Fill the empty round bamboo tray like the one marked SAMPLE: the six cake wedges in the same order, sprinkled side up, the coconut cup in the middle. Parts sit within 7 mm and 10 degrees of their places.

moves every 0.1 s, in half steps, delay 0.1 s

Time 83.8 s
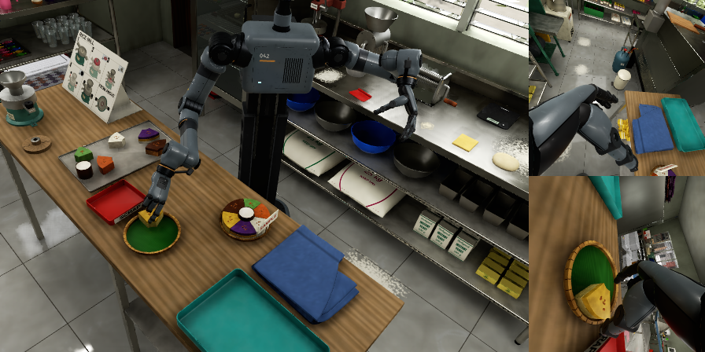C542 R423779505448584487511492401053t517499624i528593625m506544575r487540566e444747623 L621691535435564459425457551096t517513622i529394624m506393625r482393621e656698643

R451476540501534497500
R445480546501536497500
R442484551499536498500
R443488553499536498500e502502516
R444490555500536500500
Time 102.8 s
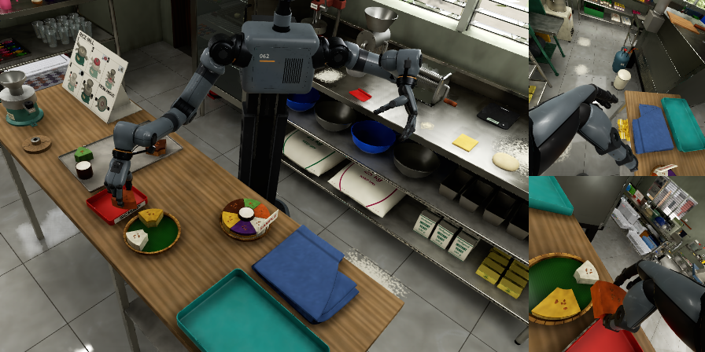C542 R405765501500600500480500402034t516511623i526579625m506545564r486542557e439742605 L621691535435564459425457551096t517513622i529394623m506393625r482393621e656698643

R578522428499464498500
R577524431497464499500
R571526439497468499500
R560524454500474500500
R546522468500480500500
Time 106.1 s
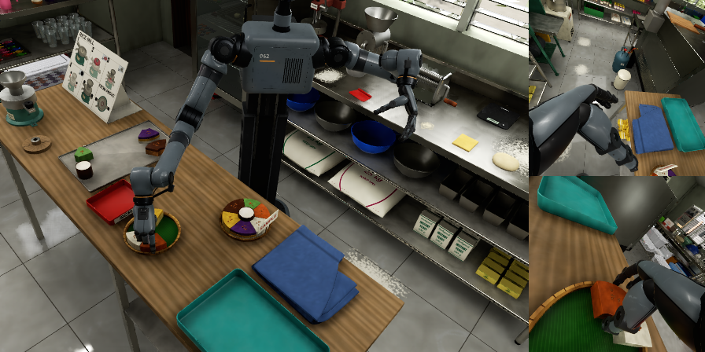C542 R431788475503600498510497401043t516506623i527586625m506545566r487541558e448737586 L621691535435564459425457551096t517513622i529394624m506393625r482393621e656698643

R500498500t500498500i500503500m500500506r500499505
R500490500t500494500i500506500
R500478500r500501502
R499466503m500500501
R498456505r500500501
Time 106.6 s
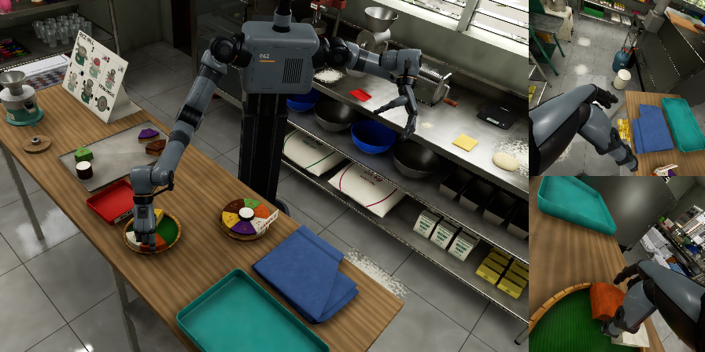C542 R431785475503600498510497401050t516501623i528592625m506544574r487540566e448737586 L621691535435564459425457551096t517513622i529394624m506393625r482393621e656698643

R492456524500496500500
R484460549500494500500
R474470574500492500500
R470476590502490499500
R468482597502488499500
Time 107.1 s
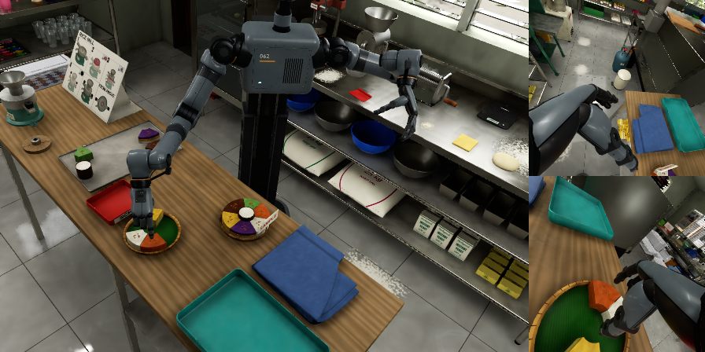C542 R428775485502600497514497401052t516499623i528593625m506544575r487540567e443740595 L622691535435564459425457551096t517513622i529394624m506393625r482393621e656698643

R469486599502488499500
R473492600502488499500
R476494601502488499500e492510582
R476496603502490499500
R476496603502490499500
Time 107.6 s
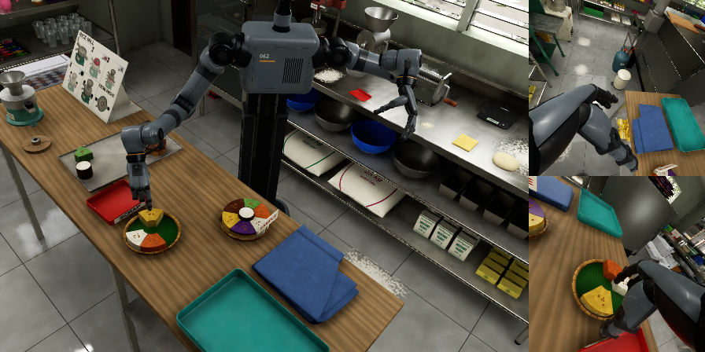C542 R419771512502600498524497403052t516499623i528593625m506544575r487540567e438744618 L621691535435564459425457551096t517513622i529394624m506393625r482393621e656698643

R480498601502488499500
R481500603502488499500
R481500605502490499500
R484502606501490497500
R485504604501488497500e522490575
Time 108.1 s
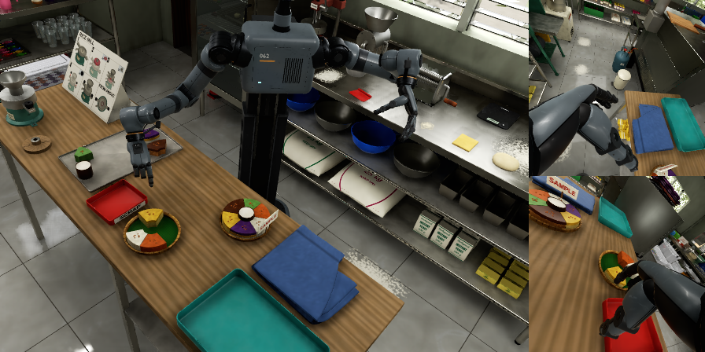C542 R414770540501600498534498406052t516499623i528593625m506544575r487540567e438743642 L621691535435564459425457551096t517513622i529394624m506393625r482393621e656698643

R488504605500488500500
R488504605500488500500
R488506605502490499500
R490508604502490499500
R492510603502490499500
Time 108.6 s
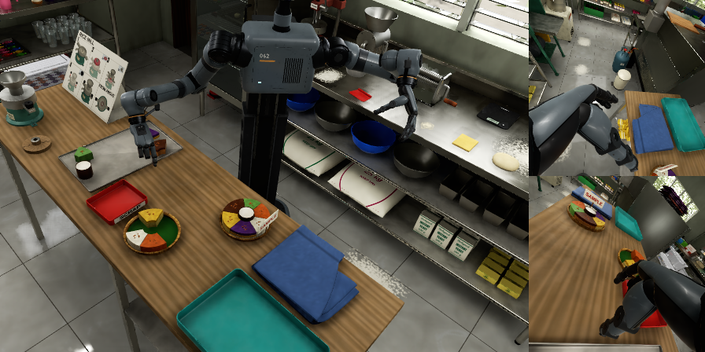C542 R410771569501600498543498410052t516499623i528593625m506544575r487540567e445738663 L621691535435564459425457551096t517513622i529394624m506393625r482393621e656698643

R492512605502490499500
R493514603499490498500e540478549
R496514591500490500500
R496516574502492499500
R497516555502494499500
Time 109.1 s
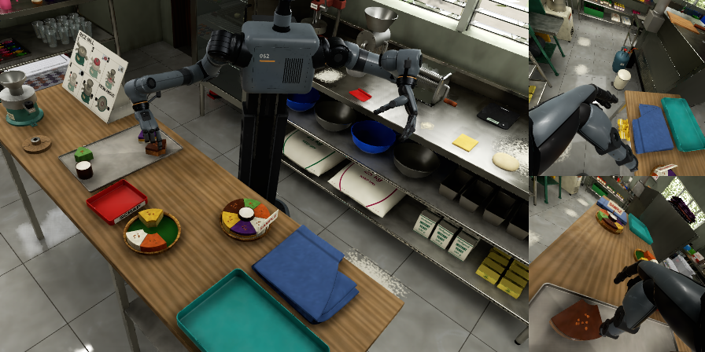C542 R408774596500600498552498414052t516499623i528593625m506544575r487540567e455732678 L621691535435564459425457551096t517513622i529394624m506393625r482393621e656698643

R497514537500496500500
R498510518
hold
R500500500
hold
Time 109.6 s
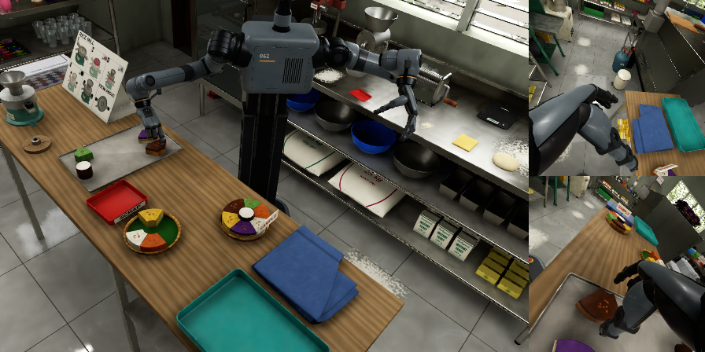C542 R408777605500600498554498416052t516499623i528593625m506544575r487540567e458729681 L621691535435564459425457551096t517513622i529394624m506393625r482393621e656698643

R500502500
R501518497502498499500
R500534496
R499540496
R499538498t501504500i500498500
R500530500t501506500i500496500
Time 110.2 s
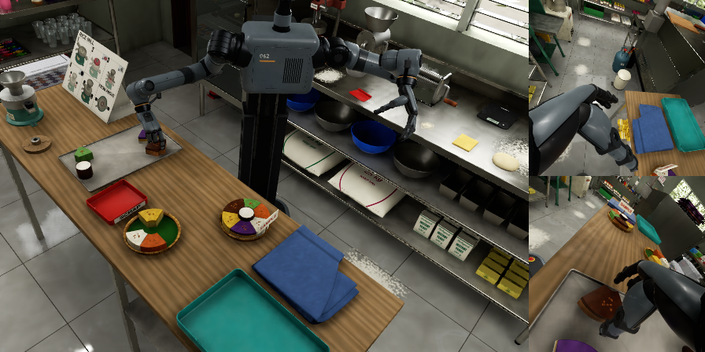C542 R408783605501600499555499417052t516499623i528593625m506544575r487540567e458730680 L621691535435564459425457551096t517513622i529394623m506393625r482393621e656698643

R501520502
R501510502t500505500i500496500
R500504500t500505500i500496500
Rt500505500i500496500
Rt500504500i500496500
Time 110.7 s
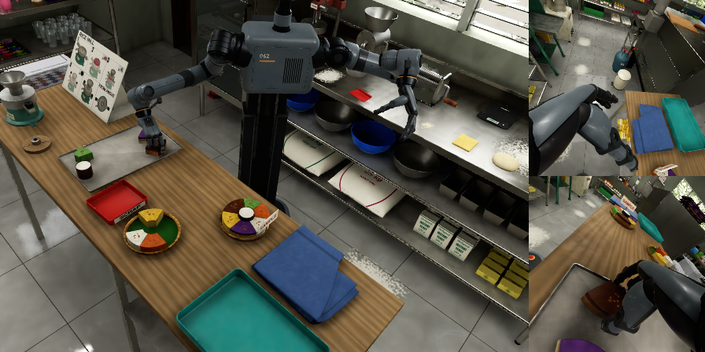C542 R408788605501600499555499417042t517507623i527587625m506544575r487540567e458732679 L621691535435564459425457551096t517513622i529394624m506393625r482393621e656698643

Rt500504500i500496500
Ri500496500
Rt500498500i500495500
hold
Rt500504500
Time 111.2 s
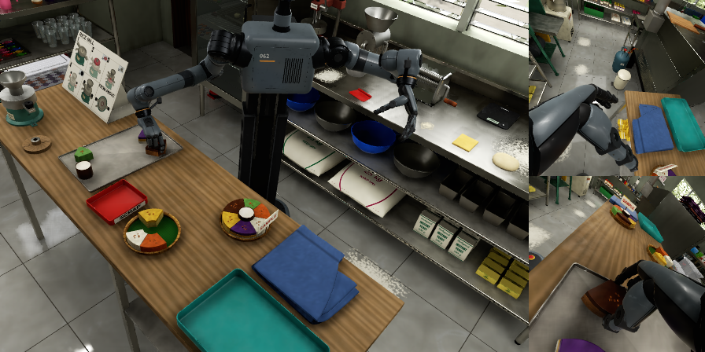C542 R408788605501600499555499417036t517510623i527582625m506544575r487540567e458732679 L621691535435564459425457551096t517513622i529394624m506393625r482393621e656698643

Rt500511500i499492499m500500497r500500497
R500498500t500516499i499487498
R500488500t501514499m500500497r500500497
R500474500t502515499i499485498m500500497r500500497
R500458500m500500497r500500497
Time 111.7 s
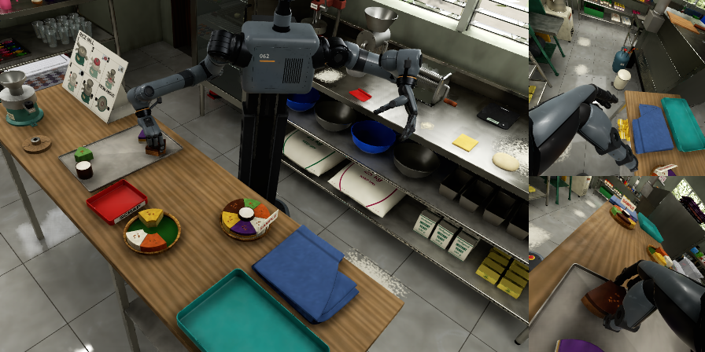C542 R408787605501600499555499417033t516512624i527579625m506544572r487540564e458731679 L621691535435564459425457551096t517513622i529394623m506393625r482393621e656698643

R501446497500502500500m500500497r500500497
R502450482500510500500m500500497r500500497
R503460463502520499500
R506470442500530500500m500500497r500501497e505520479
R509474426500534500500e507528472
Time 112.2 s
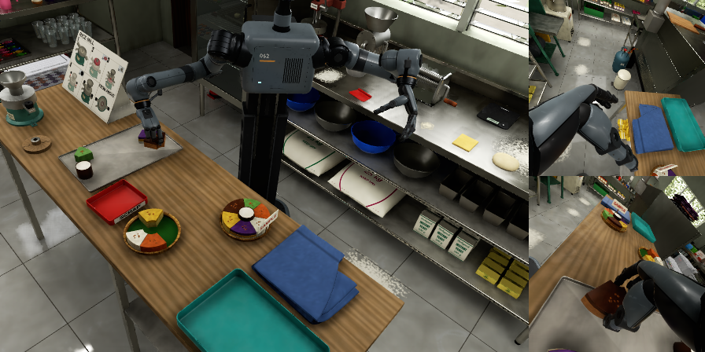C542 R408775601501600500548499412034t516511624i526579625m506544567r487540559e457730680 L621691536435564459425457551096t517513622i529394624m506393625r482393621e656698643

R511480421500536500500
R512484419500536500500t503515498m500501498r500501499e494518477
R514488422500536500500e478502487
R514490422499536503500e469498490
R514492422499536503500e479514473
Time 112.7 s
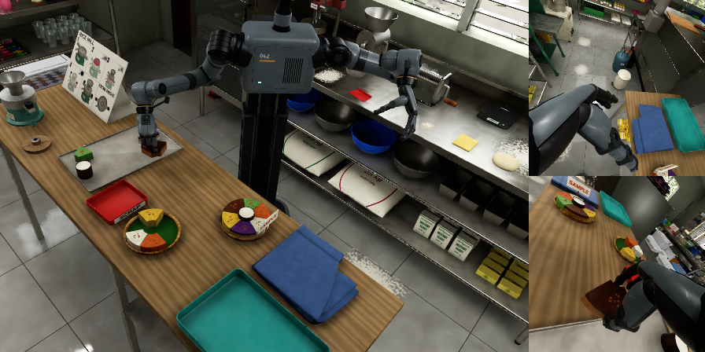C542 R411770580501600500517500401034t516512624i526579625m506545564r487542557e456735673 L621691535435564459425457551096t517513622i529394624m506393625r482393621e656697643

R517492419498534501500
R519494418498536501500
R519496420501536502500
R522496421501536502500e492528439
R522498421500536500500e488522440
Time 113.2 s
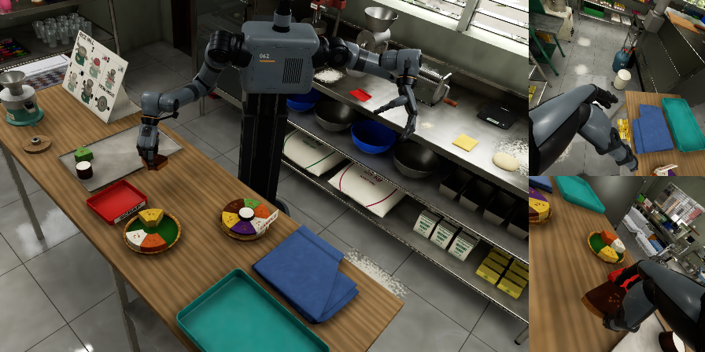C542 R415769558501600499483500401034t516512623i526579625m506545564r487542557e453743661 L621691535435564459425457551096t517513622i529394623m506393625r482393621e656698643

R521500424498534501500
R523500423499536503500
R526500422501536502500
R528500421501534502500
R530504425500534500500e515514420
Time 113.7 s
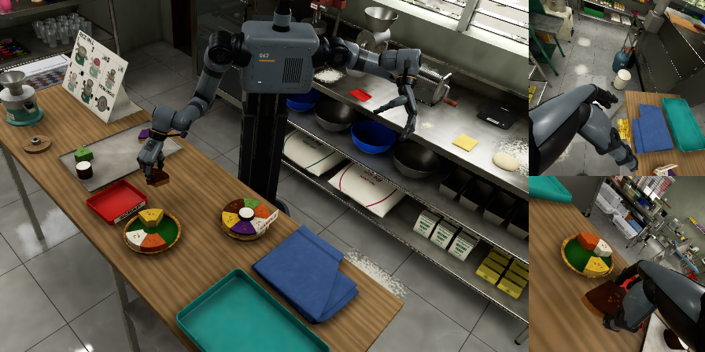C542 R422769537501600499451500413034t516512623i526579625m506545564r487542557e455750640 L621691535435564459425457551096t517513622i529394623m506393625r482393621e656697643

R532506426498536501500e507508423
R533506428499536503500e503502422
R533506428501536502500e514498418
R534510430500536500500e527494417
R538514430498534501500e530492420
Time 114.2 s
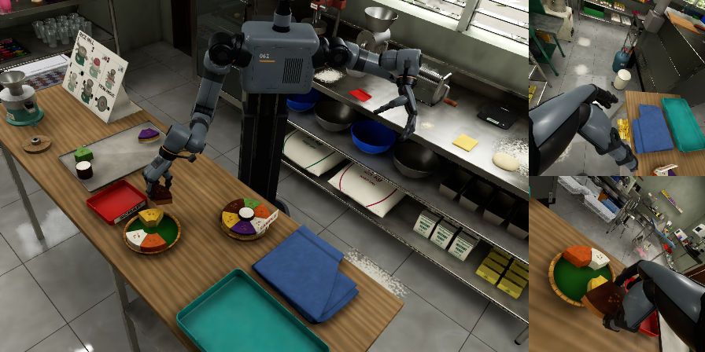C542 R430770516500600499425500434034t516512623i526579625m506545564r487542557e458752618 L621691535435564459425457551096t517513622i529394624m506393625r482393621e656698643

R535516440498530501500e512488434
R529516451500526500500e502484444
R518514468500520500500e506488459
R512512481498512501500
R507508491498506501500t504515499r500501500
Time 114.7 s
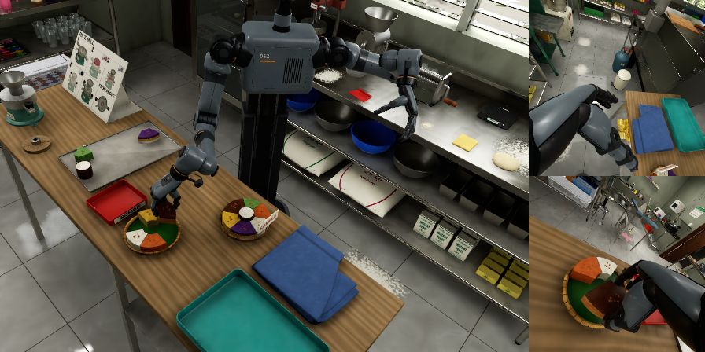C542 R439775501500600500410500457034t516512623i526579625m506545564r487542557e462749600 L621691535435564459425457551096t517513622i529394623m506393625r482393621e656698643

hold
hold
hold
R499512498
R497524499
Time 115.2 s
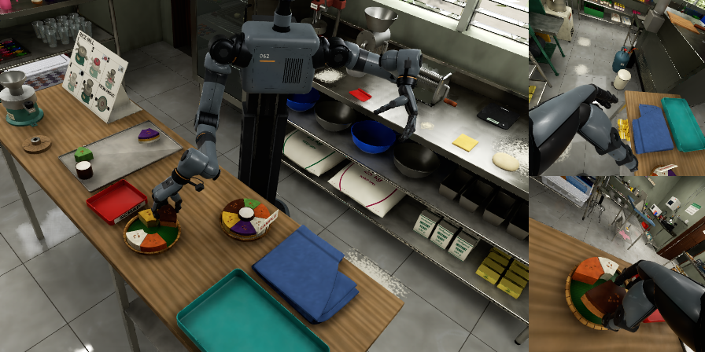C542 R440776500499600499409499459034t518511624i526579625m506545564r486543557e463748599 L621691535435564459425457551096t517513622i529394624m506393625r482393621e656698643

R498530501498496501500
R499532503498494501500t501515498
R498528505500492500500
R498524505500490500500
R498520505500488500500
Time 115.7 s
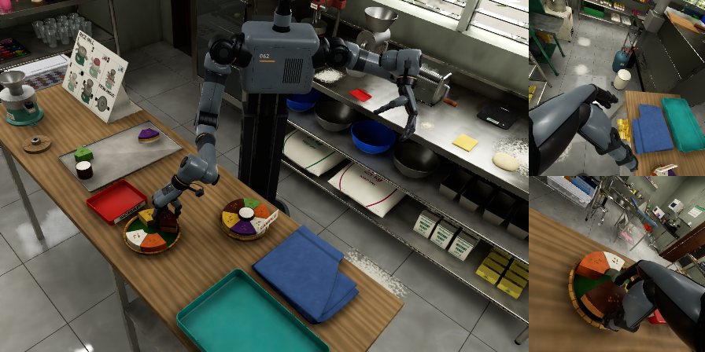C542 R439784500499600499410499456034t517511624i526579625m506545564r486543557e463749602 L621691535435564459425457551096t517513622i529394624m506393625r482393621e656698643

R498516507500490500500
R498508505500492500500
R499504503
R501502502
hold
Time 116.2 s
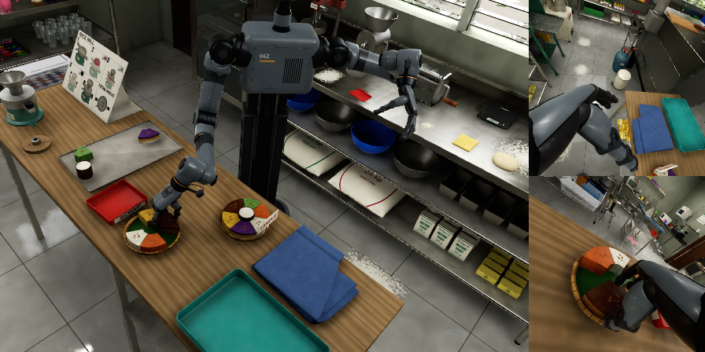C542 R438788501499600499414499449034t517512623i526579625m506545564r486543557e461750605 L621691535435564459425457551096t517513622i529394624m506393625r482393621e656698643

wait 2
Rt501507500i499492499
Rt500499500i500499500
Ri500501500
Rt500499500i500502500
Rt500498500i500502500
Rt500497500i500502500
Rt500495500i500505500m500499504r500499504
Rt500497500m500499507r500498506
Rt500499500m500499507r500498507
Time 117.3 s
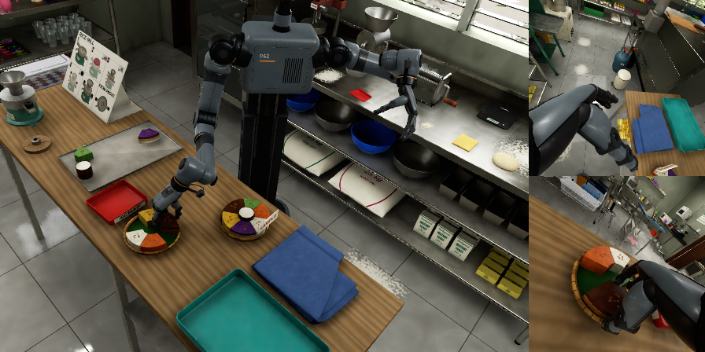C542 R439788501499600499414499449042t517506623i527585625m506544566r487542559e461750605 L621691535435564459425457551096t517513622i529394623m506393625r482393621e656698643

Rm500500506r500499505
R500496500t500495500i500506500m500500504r500500504
R500486500t500494500m500500503
R500472500
R500460500i500502500
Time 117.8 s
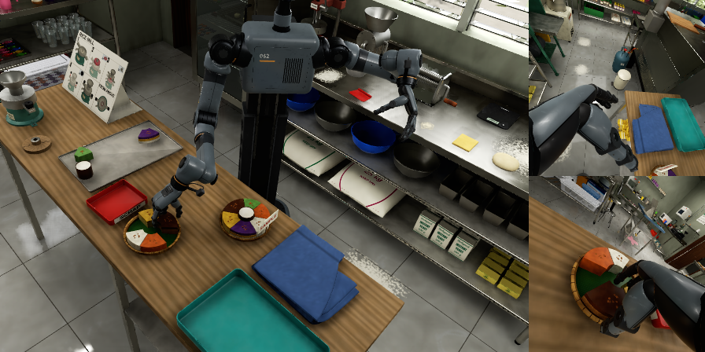C542 R439786501499600499414499449050t517501623i528592625m506543574r487541566e461750605 L621691535435564459425457551096t517513622i529394624m506393625r482393621e656698643

R489456511500494500500
R472458528500486500500
R452464550500478500500
R440472567500472500500e451500574
R433478578502470499500
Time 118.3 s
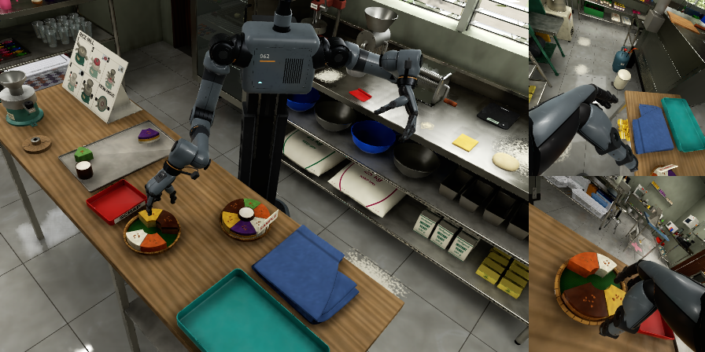C542 R431775509499600498421498438052t517500623i528593625m506543574r487541566e457750611 L622691535435564459425457551096t517513622i529394624m506393625r482393621e656698643

R435482584502470499500
R440488586500470500500
R444490591500470500500
R449492592502470499500
R452494595501470497500
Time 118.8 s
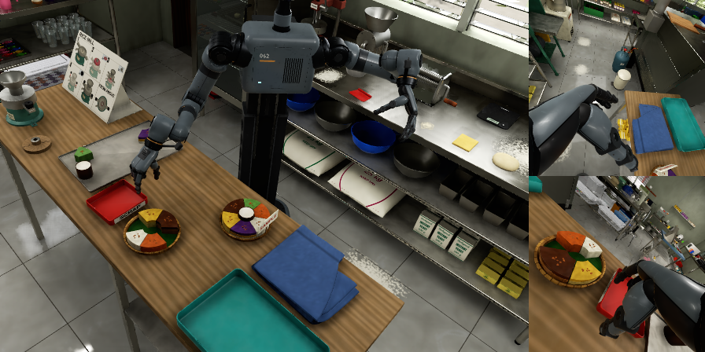C542 R416772530499600498440498420052t517500623i528593625m506543574r487541566e446748636 L621691535435564459425457551096t517513622i529394624m506393625r482393621e656698643

R455496598501470497500
R460498598500470500500
R464498599500470500500
R467500602501470497500
R470500603501470497500
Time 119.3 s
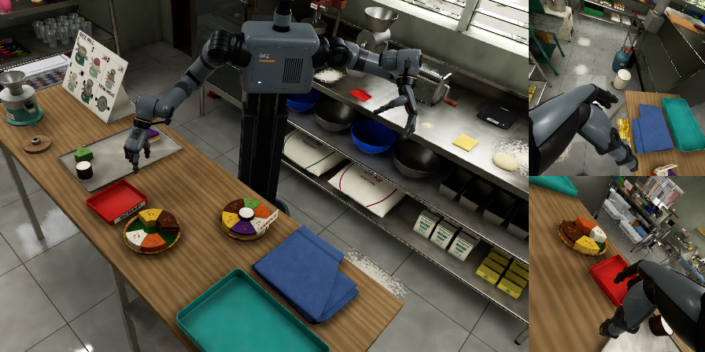C542 R403770559499600498468498405052t517500623i528593625m506543574r487541566e442736664 L621691535435564459425457551096t517513622i529394623m506393625r482393621e656698643

R472502602500470500500
R476504603500470500500e530460557
R479504604501470497500e551494534
R483506602501470497500e554510520
R486510606501470497500e541496523
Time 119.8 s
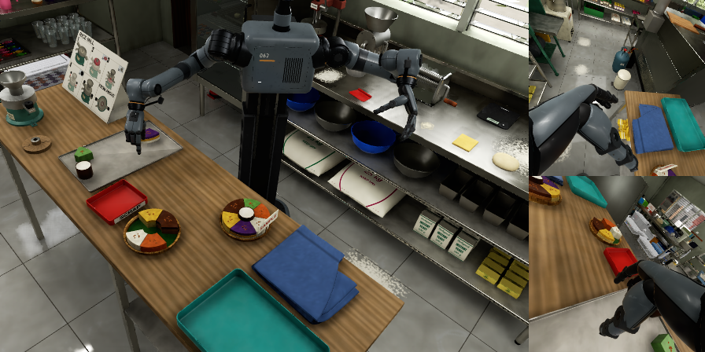C542 R396771588499600498496498400052t517500623i528593625m506543574r487541566e448724682 L621691535435564459425457551096t517513622i529394624m506393625r482393621e656697643

R488512607501468497500e524476530
R488514607502468499500
R491516602502472499500
R494518588501476497500
R497516567501480497500
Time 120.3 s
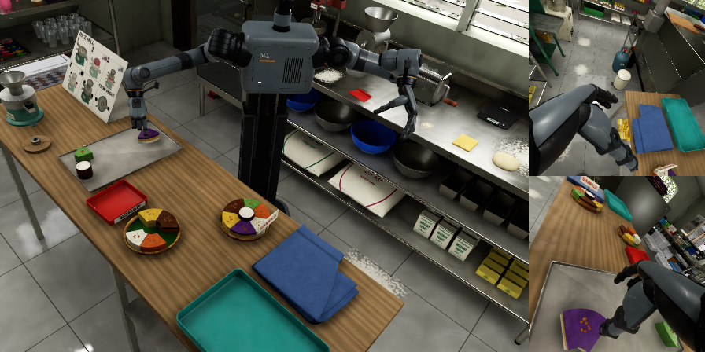C542 R393774616499600498524499403052t517500623i528593625m506543574r487541566e456718689 L621691536435564459425457551096t517513622i529394624m506393625r482393621e656698643

R500514545502486499500
R500512528502490499500
hold
hold
R500500500
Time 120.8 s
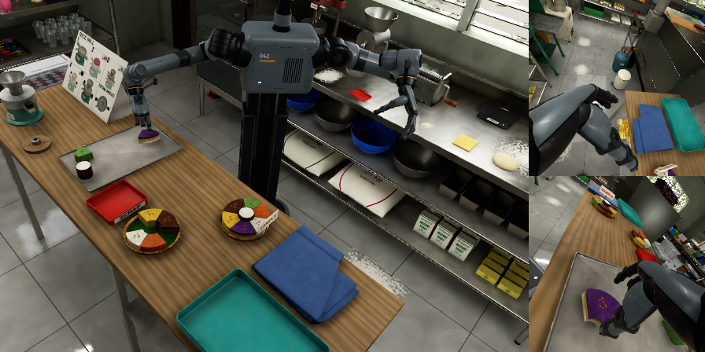C542 R393777625500600499534499406052t517500623i528593625m506543574r487541566e457716691 L621691535435564459425457551096t517513622i529394624m506393625r482393621e656698643

hold
R500510500
R502528499
R502538499
R500540500
R500536500t500506500i500496500
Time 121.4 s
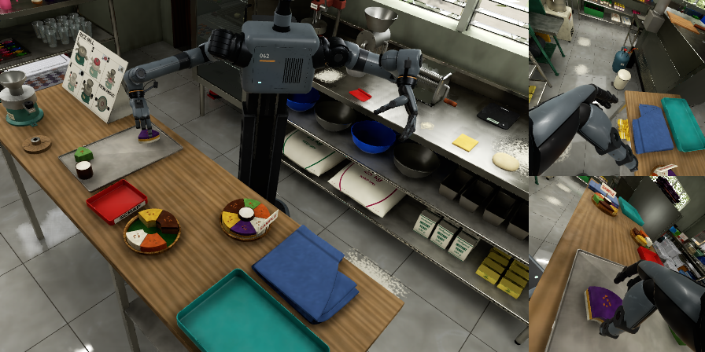C542 R393782625500600499534499406052t517500623i528593625m506543574r487541566e456718690 L621691535435564459425457551096t517513622i529394624m506393625r482393621e656698643

R500526500
R501514502
R502506499t500505500i500496500
Rt500505500
R500500500i500496500
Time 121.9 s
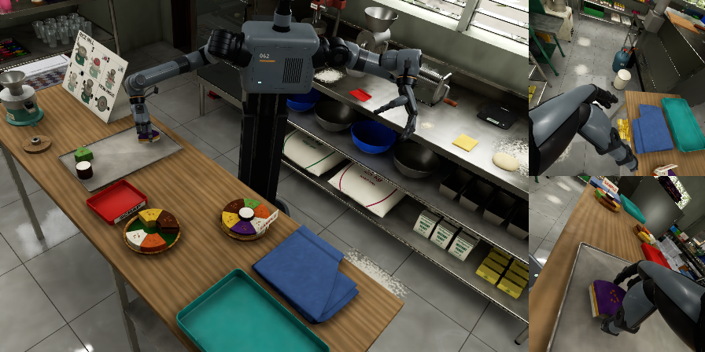C542 R393788625500600499534499406044t517506623i527589625m506543574r487541566e456720688 L621691535435564459425457551096t517513622i529394623m506393625r482393621e656698643

Rt500504500i500496500
Ri500496500
Rt500498500i500496500
Ri500496500
Ri500496500
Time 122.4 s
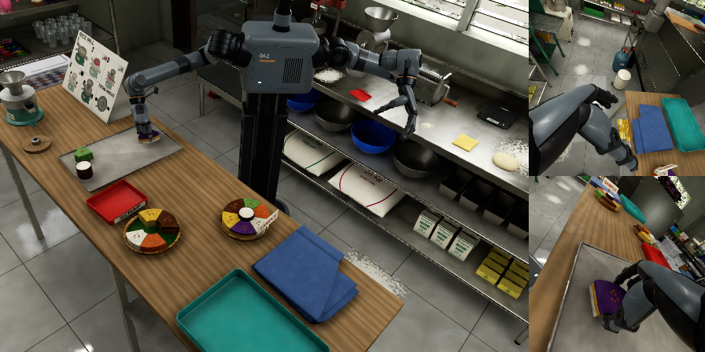C542 R393788625500600499534499406037t517509623i527582625m506543574r487541566e457720688 L621691535435564459425457551096t517513622i529394623m506393625r482393621e656698643

Rt500502500i500498500
Rt501509500i500494499m500500499r500500499
Rt501514499i499489498m500500497r500500497
R500494500t501515499i499487498
R500482500t501516499i499485498m500500497r500500497
R500466500m500500497r500500497
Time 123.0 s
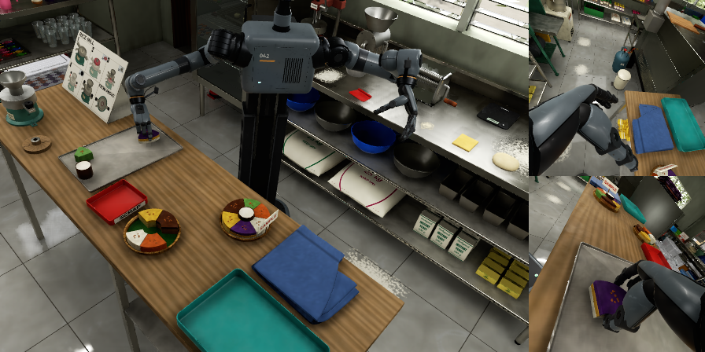C542 R393788625500600499534499406034t516511623i526579625m506543572r487541564e457720688 L621691535435564459425457551096t517513622i529394624m506393625r482393621e656698643

R500450500m500500497
R498446490500506500500m500500497r500500497
R498458471500518500500
R497470452500528500500m500500497r500501497
R495476436500534500500
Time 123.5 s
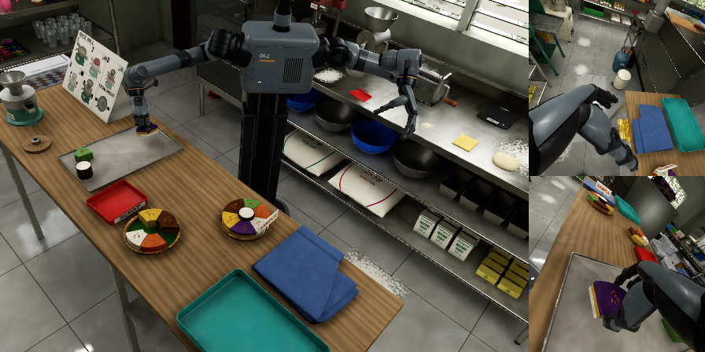C542 R393777622500600499528499404033t515511624i526579625m506544568r487541560e457717691 L621691535435564459425457551096t517513622i529394624m506393625r482393621e656698643

R494480426500536500500
R495484423500536500500m500501498r500501498
R497486422500538500500
R499488423500538500500
R500490421501538502500
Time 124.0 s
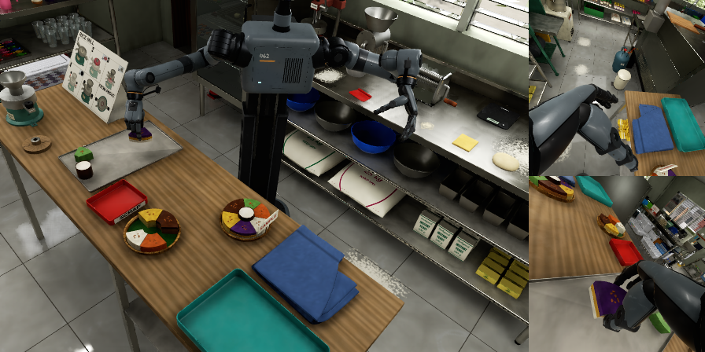C542 R391772605500600500498500400034t515511624i526579625m506544565r487542557e456722687 L621691535435564459425457551096t517513622i529394624m506393625r482393621e656698643

R500492419501538502500
R500492421499536503500e496552448
R502492420499538503500t504515499m500500499
R503494422500538500500
R503496422500536500500
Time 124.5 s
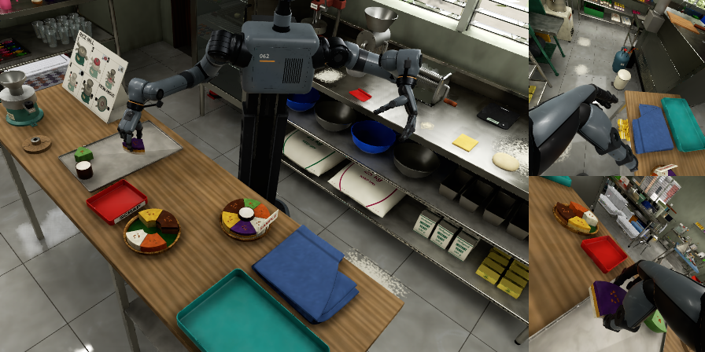C542 R391770583500600499463499407034t515511624i526579625m506545564r486543556e453734674 L621691535435564459425457551096t517513622i529394623m506393625r482393621e656698643

R505496421501538502500
R507496423501538502500
R509498422501538502500
R509498422501536502500
R511498421501538502500
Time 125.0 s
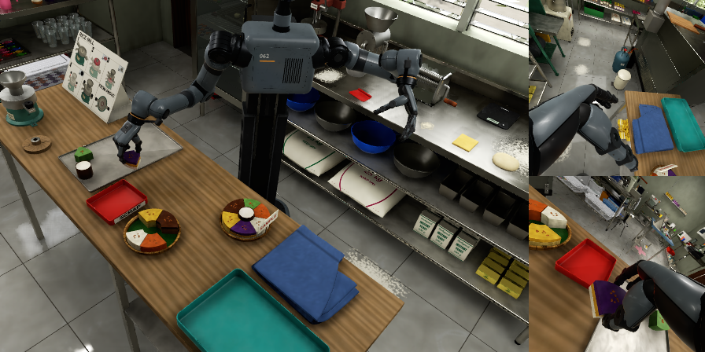C542 R393769560500600500430500429034t517511624i526579625m506545563r486543556e452746653 L621691535435564459425457551096t517513622i529394623m506393625r482393621e656698643

R512500423500538500500
R514500422500538500500
R516502423501536502500
R519502425499536503500t501515498
R519502425499538503500
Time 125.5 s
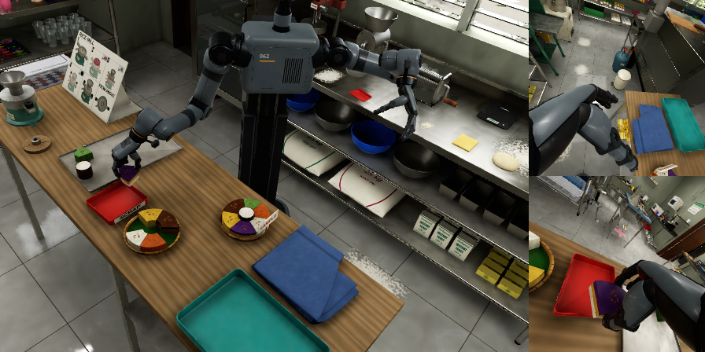C542 R397769539500600500409500458034t517511624i526579625m506545563r486543556e453751627 L621691535435564459425457551096t517513622i529394624m506393625r482393621e656698643

R519502425500538500500
R521504426500536500500
R524506427500536500500
R526506426501538502500
R529508428499538503500
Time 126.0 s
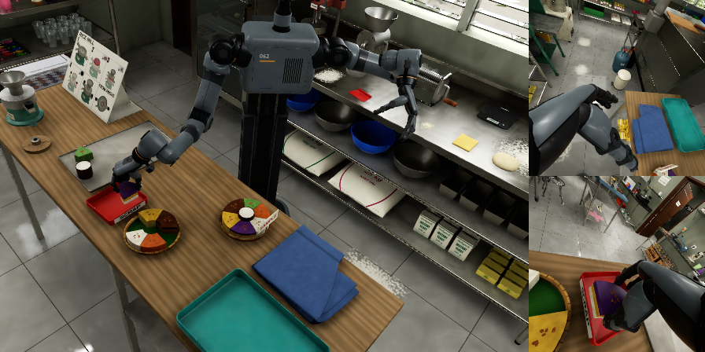C542 R402770520500600500401500489034t516511623i526579625m506545563r486543556e457748602 L621691535435564459425457551096t517513622i529394623m506393625r482393621e656698643

R529510429498536501500
R529514436498534501500
R527514445498530501500
R521514460500524500500
R514512474500518500500
